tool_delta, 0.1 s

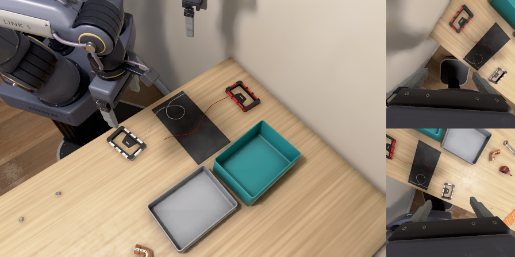R -154 581 398, 0 100 0, -36 0 -93, 95. L 13 612 716, 0 100 0, -32 0 -95, 110. Camera 867, 0 87 50, 100 0 0

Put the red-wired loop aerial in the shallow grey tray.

R525462524500500508501 L465464500
